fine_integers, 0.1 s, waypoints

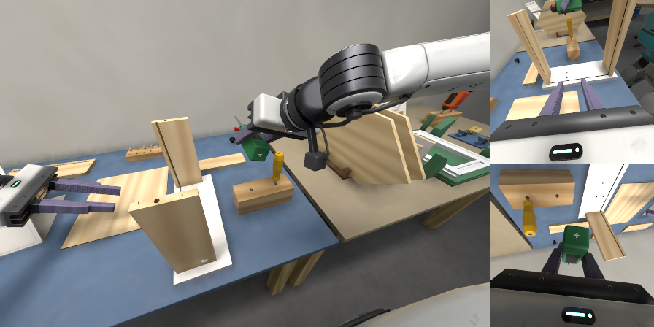R 497 -145 245, 70 24 -67, 0 94 34, 42. L 500 213 141, 0 -88 -47, -100 0 0, 44. Base. Camera 152 -26 469, 73 -23 -64, -30 -95 0
49658,-14531,24547,1742,23340,4119,4168,49987,21288,14071,15598,-15626,9330,4374,0,0,0

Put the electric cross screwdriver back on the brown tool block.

49551,-14513,24605,1739,23312,4120,3173,49937,21277,14178,15456,-15717,9201,4374,4637,-2,0
